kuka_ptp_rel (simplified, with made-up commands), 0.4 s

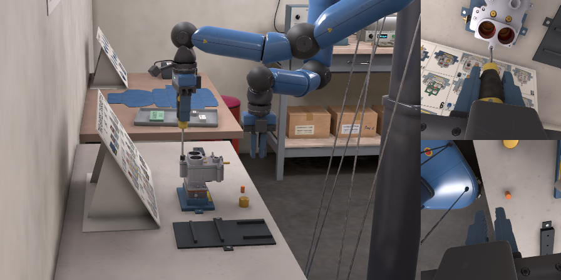R joints -25 -2 105 0 -103 -45, 388 -72 132, 0 -1 -100, 94 -33 0, 14. L joints -32 50 47 0 -97 -160, 607 -116 259, 1 0 -100, 21 98 0, 29. Torso joints 840. Base. Camera 1352 1521 746, -43 -85 -30, -89 45 2

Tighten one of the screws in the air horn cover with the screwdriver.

L: PTP_REL {A1 -0.04, A2 -0.30, A3 0.60, A4 -0.14, A5 -0.11, A6 -2.72}
L: GRIP(0.0)
